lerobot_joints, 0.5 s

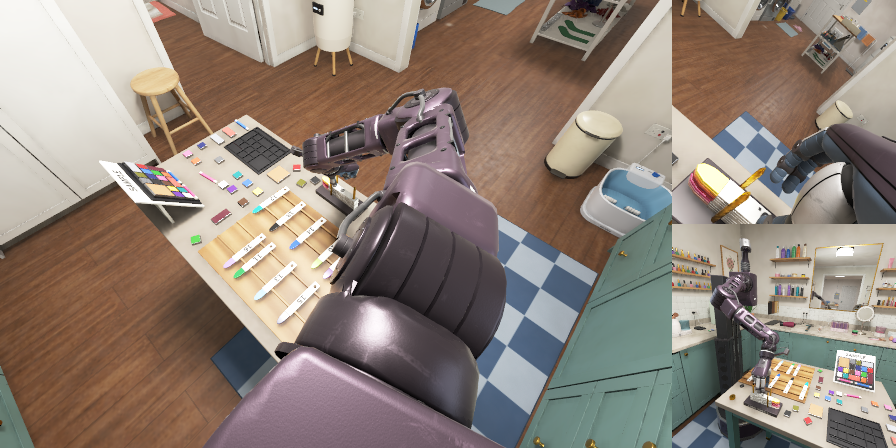R joints 17 76 -53 80 40 -69 128, 320 -581 86, 5 -3 -100, -25 -97 2, 27, tips 13 20 105, 20 59 105, 5 59 106, -9 35 50, -19 34 46. Torso joints 818. Base. Head -64 56. Camera 82 -67 706, 24 -50 -83, -90 -44 0
{"j1.pos": 17.1, "j2.pos": 76.1, "j3.pos": -53.0, "j4.pos": 80.4, "j5.pos": 40.2, "j6.pos": -68.9, "j7.pos": 127.9, "grip.pos": 33, "thumb_x.pos": 12.7, "thumb_y.pos": 19.5, "thumb_z.pos": 104.9, "index_x.pos": 20.4, "index_y.pos": 58.8, "index_z.pos": 105.4, "middle_x.pos": 5.4, "middle_y.pos": 59.5, "middle_z.pos": 105.8, "ring_x.pos": -8.7, "ring_y.pos": 34.5, "ring_z.pos": 50.5, "little_x.pos": -18.5, "little_y.pos": 33.8, "little_z.pos": 45.7, "t1.pos": 817.6, "forward.pos": 0.0, "left.pos": 0.0, "turn_left.pos": 0.0, "pan.pos": -64.2, "tilt.pos": 55.9}

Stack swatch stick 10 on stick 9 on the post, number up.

{"j1.pos": 10.6, "j2.pos": 86.6, "j3.pos": -55.8, "j4.pos": 98.7, "j5.pos": 32.4, "j6.pos": -61.2, "j7.pos": 130.4, "grip.pos": 34, "thumb_x.pos": 12.4, "thumb_y.pos": 18.9, "thumb_z.pos": 104.9, "index_x.pos": 20.4, "index_y.pos": 59.8, "index_z.pos": 105.5, "middle_x.pos": 5.4, "middle_y.pos": 59.4, "middle_z.pos": 105.8, "ring_x.pos": -8.6, "ring_y.pos": 32.9, "ring_z.pos": 54.5, "little_x.pos": -17.9, "little_y.pos": 32.7, "little_z.pos": 50.1, "t1.pos": 817.5, "forward.pos": 0.0, "left.pos": 0.2, "turn_left.pos": 0.0, "pan.pos": -64.1, "tilt.pos": 55.9}
